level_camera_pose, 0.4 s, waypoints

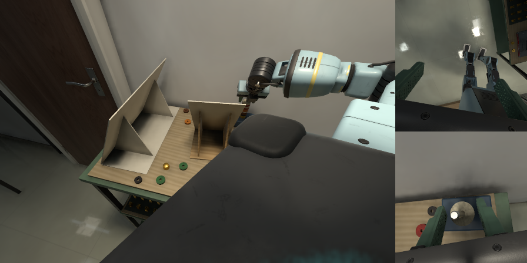R 217 410 598, 7 84 53, 99 0 -14, 47. L -312 169 -112, 0 100 0, 70 0 72, 110. Base. Head -46 46. Camera 557, 0 71 70, 100 0 0
R554602400507584553599500486047 L422542222500600500570500572110 B500500500 E500500

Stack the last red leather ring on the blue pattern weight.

R551601396517584551595500468047
